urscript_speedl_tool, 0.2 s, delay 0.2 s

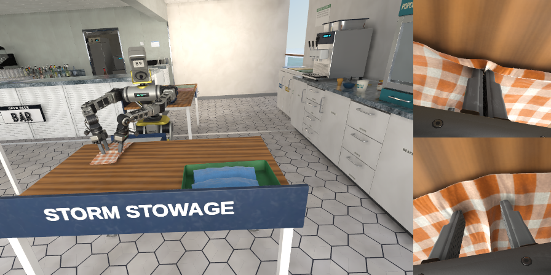R -675 559 1251, 16 99 0, 3 0 100, 45. L -576 561 1245, -30 96 1, -4 0 -100, 2. Base. Camera 1377, -2 38 93, 100 6 0

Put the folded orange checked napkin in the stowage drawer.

speedl(in_tool([0.000, 0.000, 0.009, 0.00, 0.00, 0.00]), a=5) # right
rq_move(152) # right
speedl(in_tool([0.000, 0.000, 0.000, 0.00, 0.00, 0.00]), a=5) # left
rq_move(255) # left
set_base([0.000, 0.000, 0.00])
